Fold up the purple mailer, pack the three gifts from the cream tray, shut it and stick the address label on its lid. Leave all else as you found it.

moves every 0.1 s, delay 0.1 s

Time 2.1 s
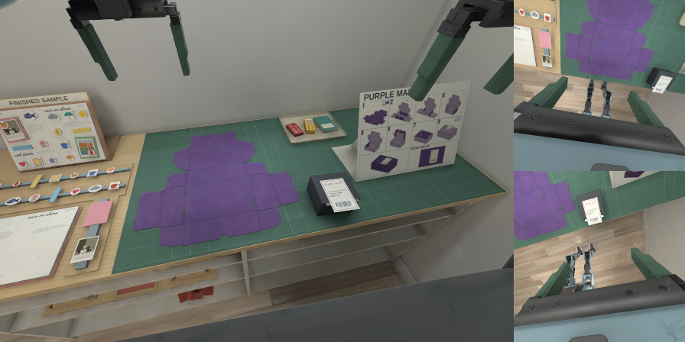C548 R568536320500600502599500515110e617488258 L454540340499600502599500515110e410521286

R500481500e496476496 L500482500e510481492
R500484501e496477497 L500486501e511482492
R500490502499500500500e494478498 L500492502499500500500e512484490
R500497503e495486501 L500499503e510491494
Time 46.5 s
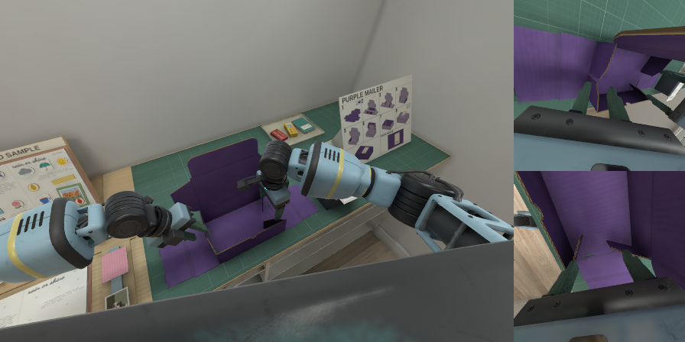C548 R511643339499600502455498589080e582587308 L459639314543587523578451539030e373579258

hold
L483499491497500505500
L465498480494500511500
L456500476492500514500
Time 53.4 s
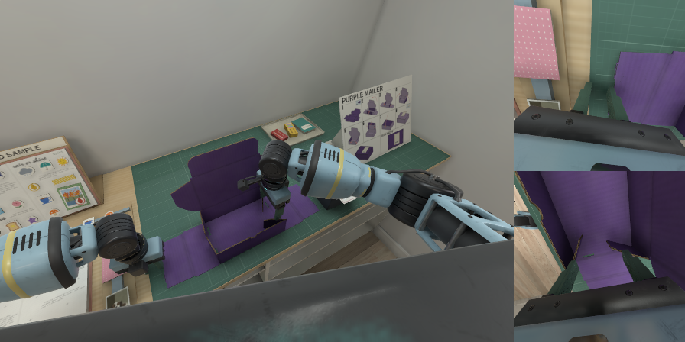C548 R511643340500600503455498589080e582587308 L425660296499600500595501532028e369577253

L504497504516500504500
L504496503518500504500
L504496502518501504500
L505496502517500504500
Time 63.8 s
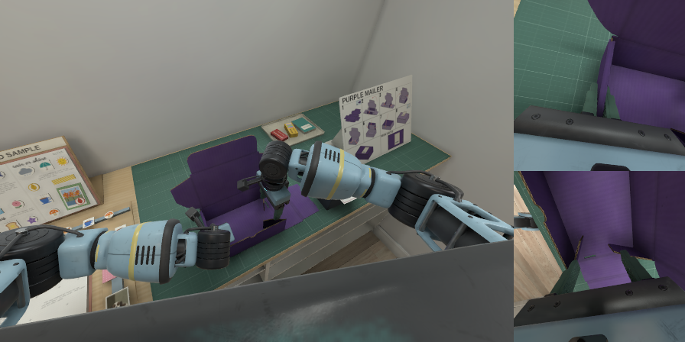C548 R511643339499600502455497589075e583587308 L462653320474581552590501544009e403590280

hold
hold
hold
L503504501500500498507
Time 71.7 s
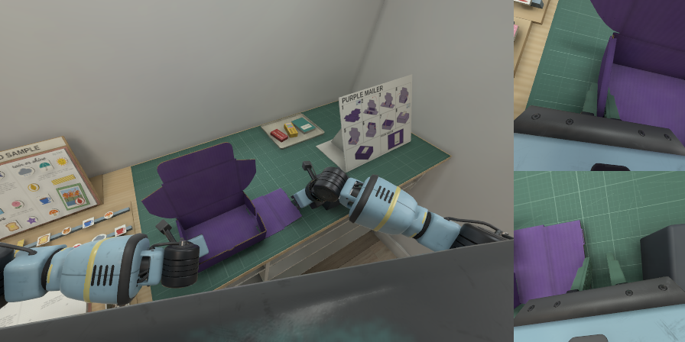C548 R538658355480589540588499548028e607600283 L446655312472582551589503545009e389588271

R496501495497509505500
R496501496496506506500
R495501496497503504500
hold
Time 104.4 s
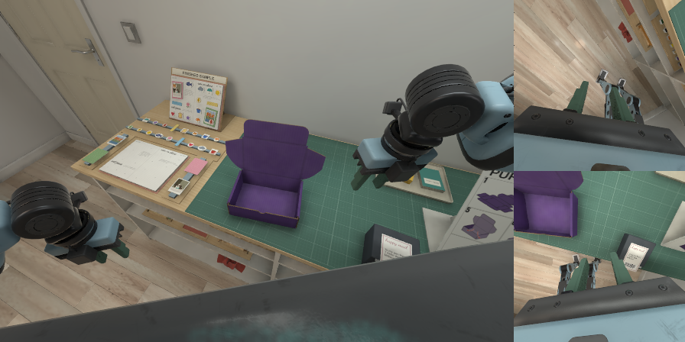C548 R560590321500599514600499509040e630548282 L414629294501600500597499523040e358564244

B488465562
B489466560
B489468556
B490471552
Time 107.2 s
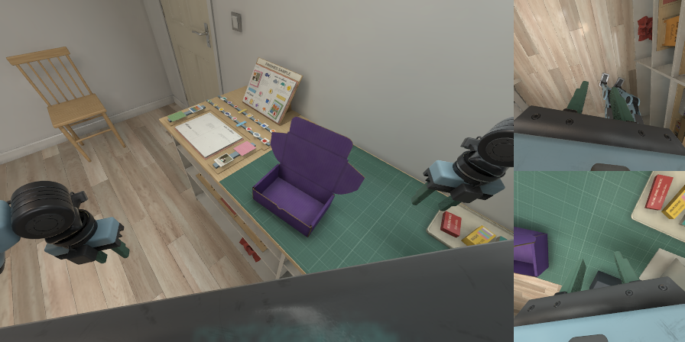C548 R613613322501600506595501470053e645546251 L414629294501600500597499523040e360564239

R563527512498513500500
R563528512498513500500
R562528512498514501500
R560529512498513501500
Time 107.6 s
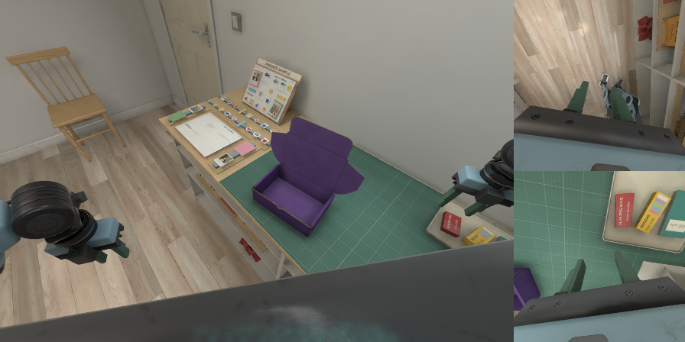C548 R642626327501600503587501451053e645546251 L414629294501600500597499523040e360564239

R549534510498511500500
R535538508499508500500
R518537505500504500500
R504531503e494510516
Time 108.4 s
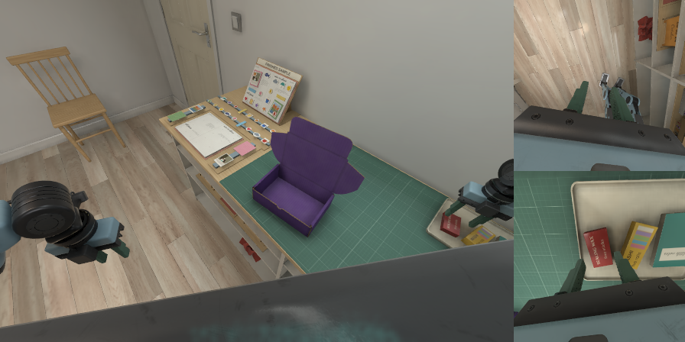C548 R662647330500600500579500439053e641555265 L414629294501600500597499523040e360564239

hold
hold
hold
R499499501
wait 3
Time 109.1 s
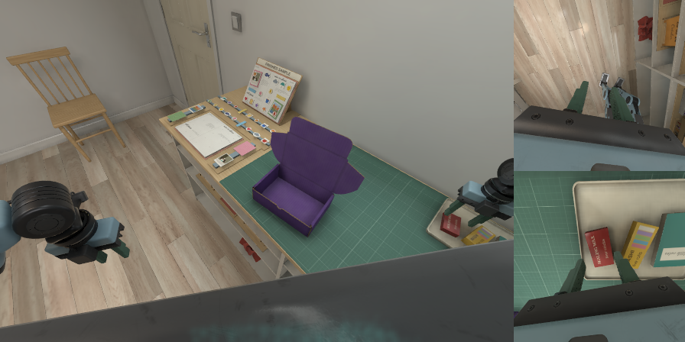C548 R661647330500600500579500439053e641555265 L414629294501600500597499523040e360564239

R503512502
R506523503
R504525503
R502520502
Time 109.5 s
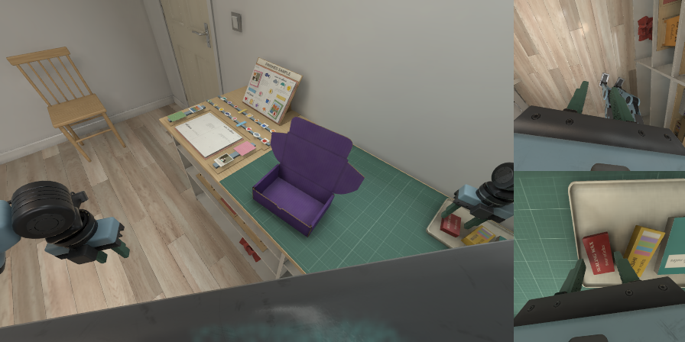C548 R663655331500600500579500439053e638560270 L414629294501600500597499523040e360564239

R500511500
hold
hold
hold
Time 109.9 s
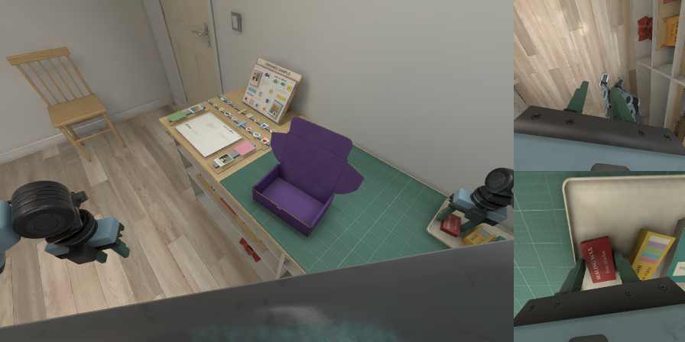C548 R663657331500600500579500439053e638561271 L414629294501600500597499523040e360564240

R500500500500500500460
R500500500500500500460
R500500500500500500460
R500500500500500500490
R500500500500500500490
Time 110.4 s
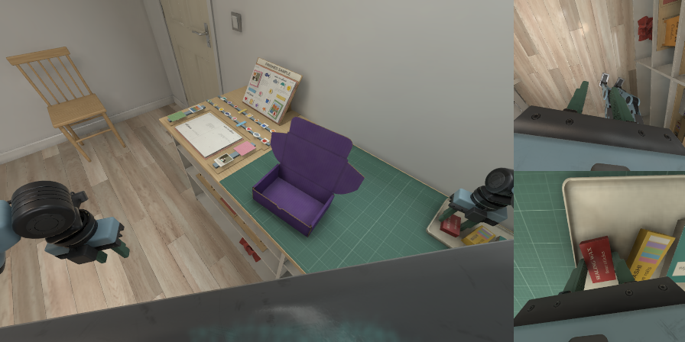C548 R663657331500600500579500439044e638561271 L414629294501600500597499523040e360564239

R500500500500500500490
R500497500
R500480500
R498461500
R486449497
R470448494
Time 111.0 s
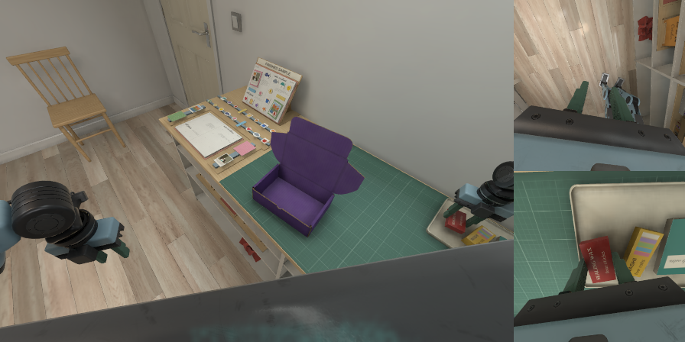C548 R663649331500600501579500439044e640557267 L414629294501600500597499523040e360564239

R451466490499501500500
R435487488
R428498487
R427499487499501501500
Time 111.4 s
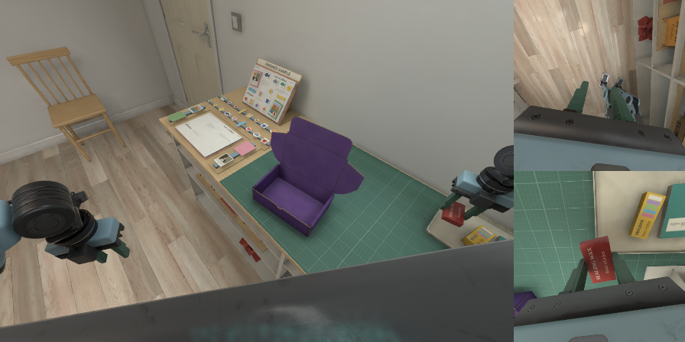C548 R643634328501600501579500438044e644549257 L414629294501600500597499523040e360564240

R427499487
R427499487499501501500
R427500487
R428499487500501500500e491510527
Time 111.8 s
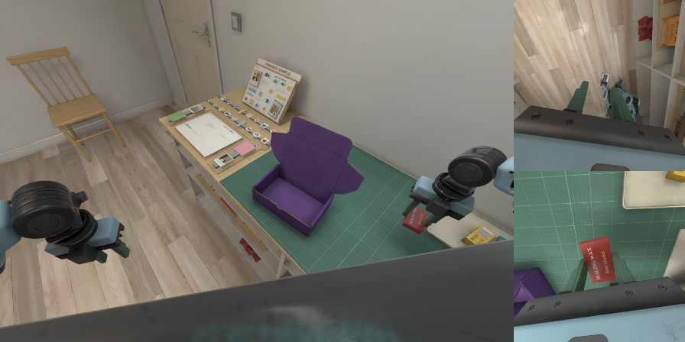C548 R607633322500600500578500437044e643552261 L414629294501600500597499523040e360564240

R429499490500501500500e486512536
R430498496e480515543
R434499512499501500500e471518552
R439498531e462516557
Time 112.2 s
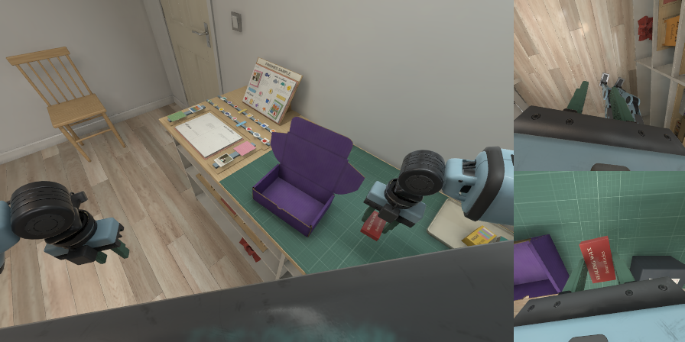C548 R575633320500600500577500436044e634558280 L414628294501600500597499523040e360564239

R443498543
R447499549
R451509547
R457523542
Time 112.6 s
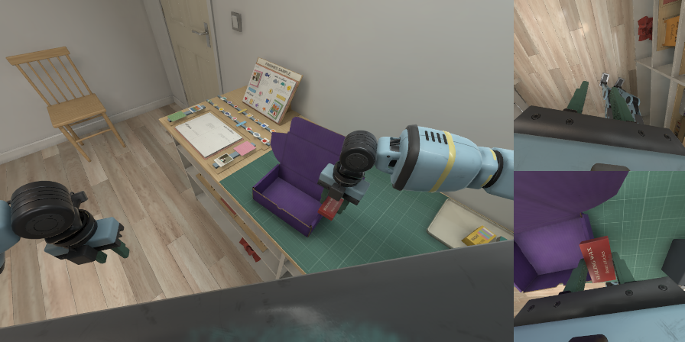C548 R553632336500600499576499435044e618563298 L414628293501600500597499523040e360564239

R474540526e465519518
R491551511e480521505
R500547502e490520499
R502535500
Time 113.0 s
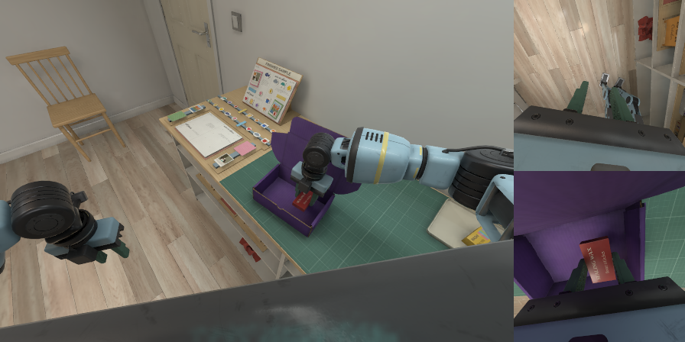C548 R540648348500600499576499435044e602571307 L414629294501600500597499523040e360564239

R502518500
R501506500
hold
R501501499500501500500
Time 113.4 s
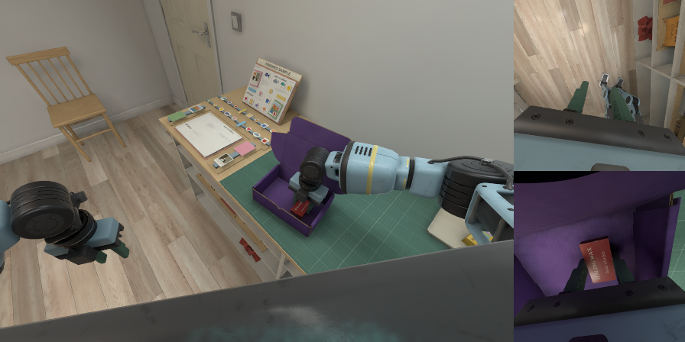C548 R541657348500600500576500435044e600575306 L414628293501600500597499523040e360564239

hold
hold
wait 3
R501500499
hold
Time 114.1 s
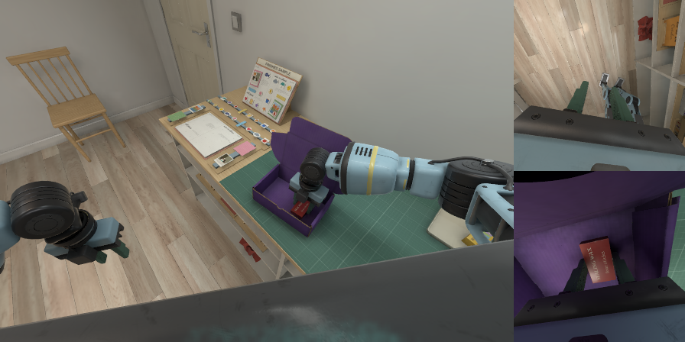C548 R541658348500600500576500435044e600575306 L414628293501600500597499523040e360564239

hold
hold
R500500500500500500515
hold
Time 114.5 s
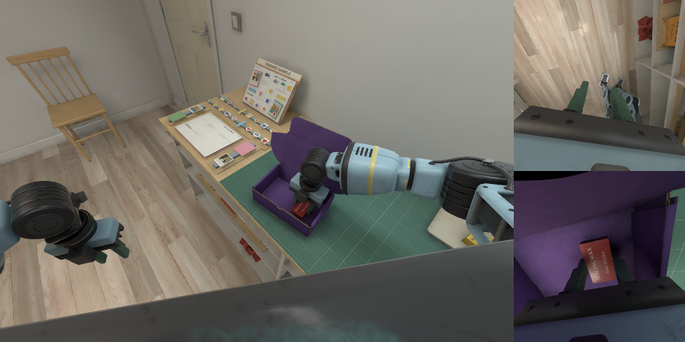C548 R541658347500600500576500435046e600575306 L414628293501600500597499523040e360564239

hold
hold
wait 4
R500490500
R500474500
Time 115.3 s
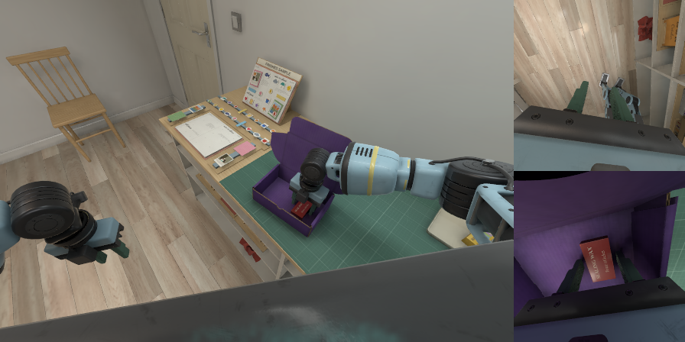C548 R541657347500600500576500435059e600575306 L414629293501600500597499523040e360564239

R501459500
R501451499e510476502
R508454492
R522465478
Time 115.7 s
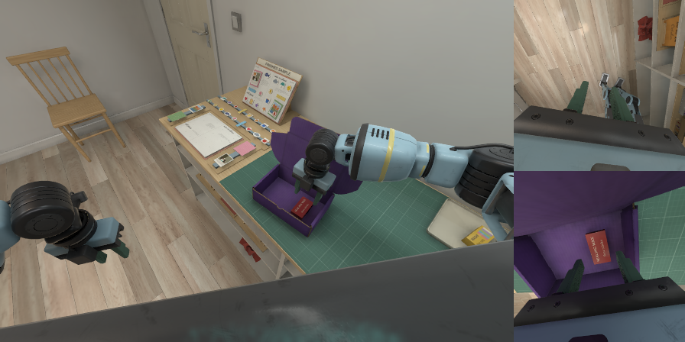C548 R541639347500600501576501435059e604568307 L414628294501600500597499523040e360564239

R537481464500502499500
R549494453500503500500
R556503448499503500500
R560505450499503500500
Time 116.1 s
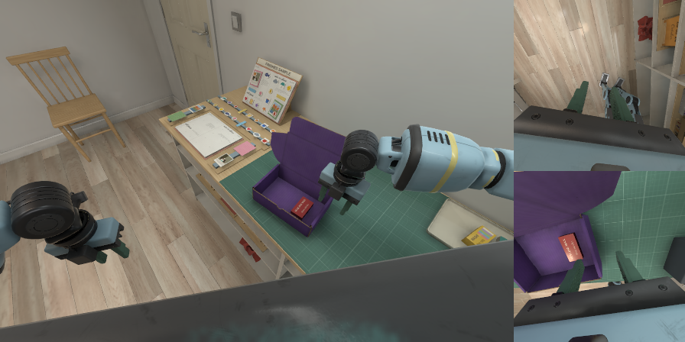C548 R559632330500600501574500433059e621562295 L414629293501600500597499523040e360564239

R564505463500504499500
R571503479500506499500
R575502493500507499500
R577502500500508499500
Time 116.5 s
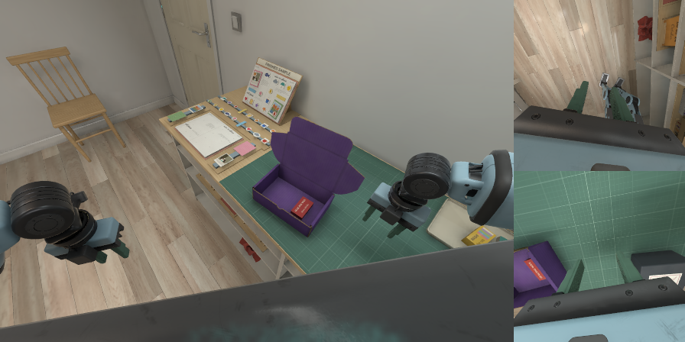C548 R589633317502600501569500427059e640555269 L414629294501600500597499523040e360564239

R577502502501508499500
R578502503501508499500
R578502503501508499500
R577501503501508499500e503497483
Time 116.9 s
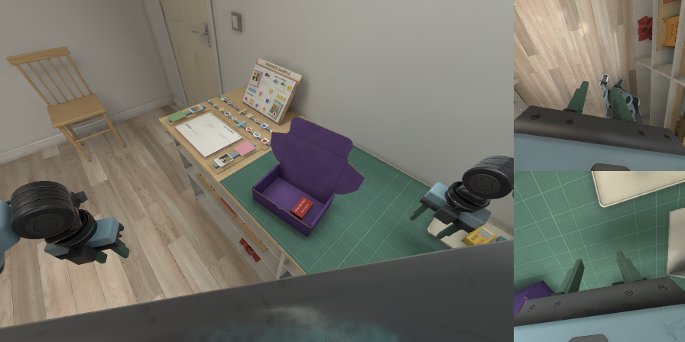C548 R624634317503600502560500420059e645547251 L414629294501600500597499523040e360564239

R577501503501508499500
R578502504501508498500
R575507502501507498500
R566513503501506499500
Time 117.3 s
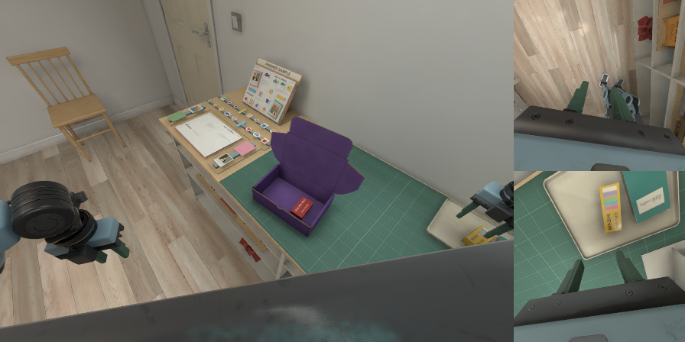C548 R658634318505600503549500413059e646546247 L414629294501600500597499523040e360564239

R548521502501505499500
R522530502
R505527501
R499514501
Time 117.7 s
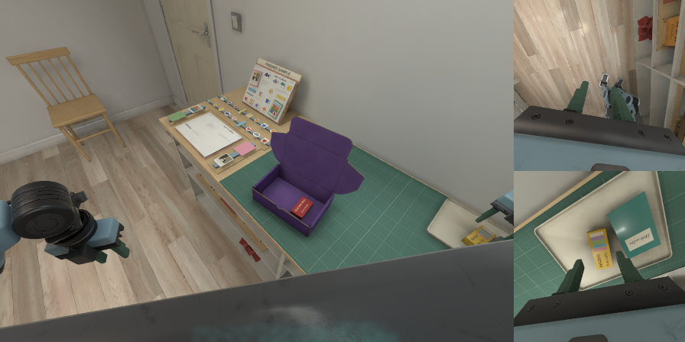C548 R675645318505600503545501410059e644551256 L414629293501600500597499523040e359564239

R499503500500500499500
hold
hold
hold
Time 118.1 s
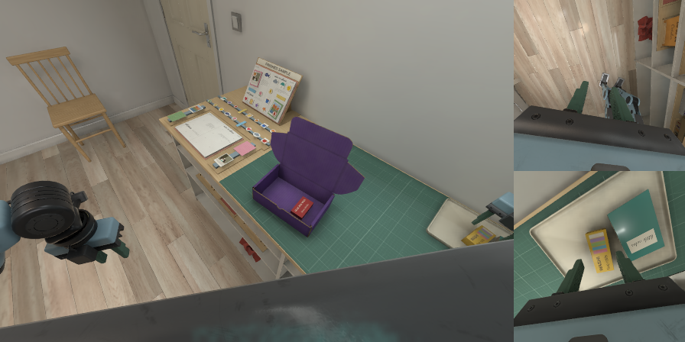C548 R675646319506600503545500410059e644551257 L414629294501600500597499523040e360564239

hold
R499500501
hold
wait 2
R501514500500501500494
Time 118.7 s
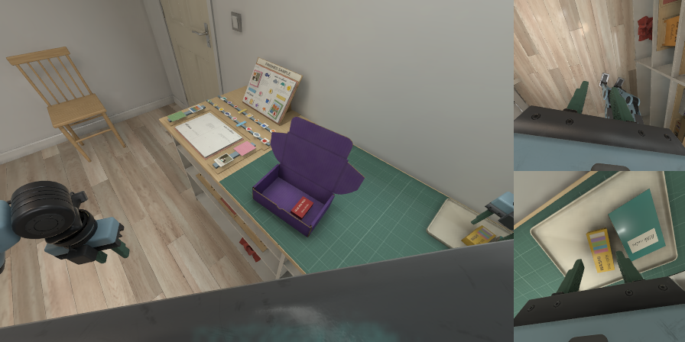C548 R675646319506600503545500410059e644551257 L414629294501600500597499523040e360564239

R502526501
R501527500
R501521500
R500511500
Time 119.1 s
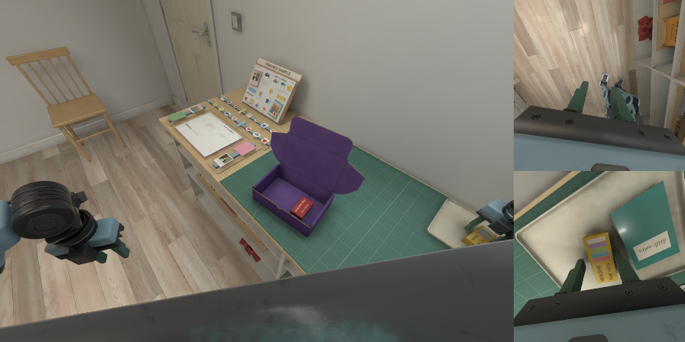C548 R675656319506600503544500410053e642556262 L414629294501600500597499523040e360564239

hold
hold
hold
hold
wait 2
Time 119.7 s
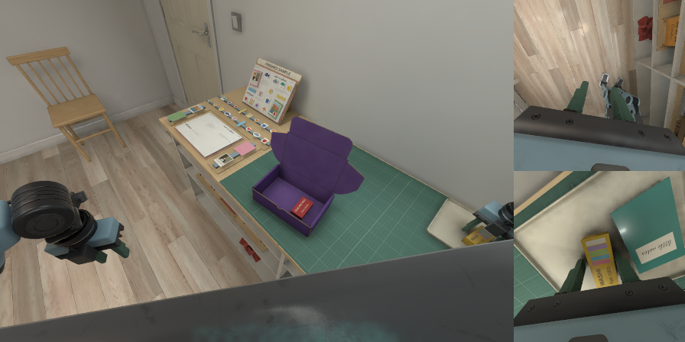C548 R675657319506600503544500410053e642557263 L414629294501600500597499523040e360564239

R501500499
hold
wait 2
R500500500500500500460
R500500500500500500460
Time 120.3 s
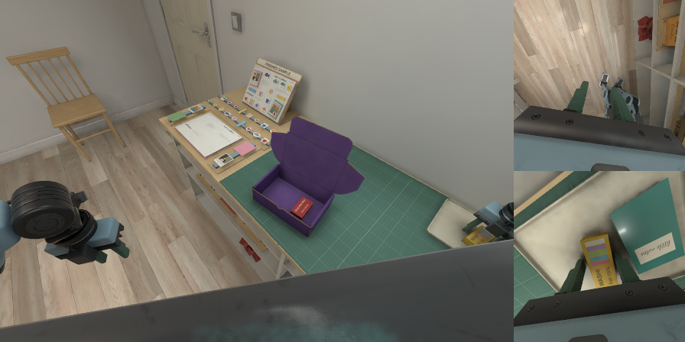C548 R675657319506600503544500410053e642557263 L414629294501600500597499523040e360564239

R500500500500500500460
R500500500500500500460
hold
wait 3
R500490500
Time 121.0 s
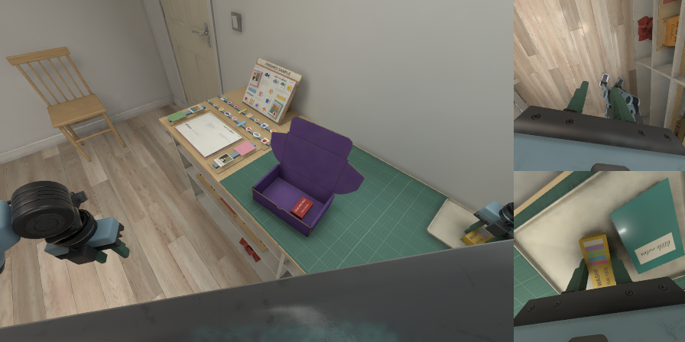C548 R675657319506600503544500410039e642557263 L414629294501600500597499523040e360564239

R500472500
R493456500
R481447499499498500500
R464455498499496500500
